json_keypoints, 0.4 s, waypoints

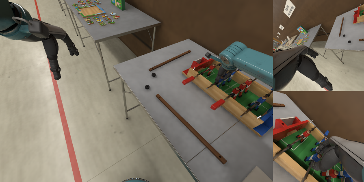R 665 -404 87, -2 -1 -100, 60 -80 0, 36, tips 15 21 124, 21 72 125, 4 72 125. L 448 245 319, -3 0 -100, -100 0 3, 96, tips 15 12 123, 21 -106 124, 4 -106 125. Base. Camera 161 6 555, 63 5 -77, 8 -100 0
{"right": {"points": [667.5, -402.8, 206.9, 648.2, -382.0, 87.0, 682.0, -426.8, 86.9], "thumb": [14.9, 20.9, 124.1], "index": [21.5, 71.9, 125.3], "middle": [4.0, 72.2, 125.0]}, "left": {"points": [450.6, 244.6, 438.7, 389.5, 244.6, 320.2, 505.5, 244.5, 317.3], "thumb": [15.2, 12.0, 123.1], "index": [21.2, -105.7, 124.2], "middle": [4.1, -106.2, 125.3]}, "base": [0.0, 0.0, 0.000]}

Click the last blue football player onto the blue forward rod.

{"right": {"points": [653.5, -390.7, 249.9, 633.9, -369.6, 130.0, 668.2, -414.9, 129.9], "thumb": [14.9, 21.1, 124.1], "index": [21.4, 71.4, 125.3], "middle": [3.7, 73.7, 125.9]}, "left": {"points": [450.6, 244.5, 438.7, 389.6, 244.5, 320.2, 505.6, 244.5, 317.2]}, "base": [0.0, -0.1, 0.000]}
